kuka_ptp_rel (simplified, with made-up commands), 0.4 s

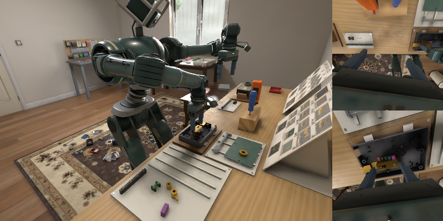R joints 93 15 -109 106 -92 72 -90, 370 -7 49, 0 0 -100, 1 -100 0, 66. L joints 89 54 -68 113 -81 110 -132, 401 237 245, -1 0 -100, -22 -98 0, 110. Torso joints 377. Base. Camera 699 -649 454, -57 71 -42, 79 61 -3

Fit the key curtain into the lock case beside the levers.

R: PTP_REL {A1 3.93, A2 13.64, A3 -1.83, A4 5.38, A5 1.56, A6 -0.06, A7 -9.12}
L: PTP_REL {A1 -0.04, A2 0.06, A3 0.00, A4 -0.01, A5 -0.02, A6 -0.03, A7 -0.07}
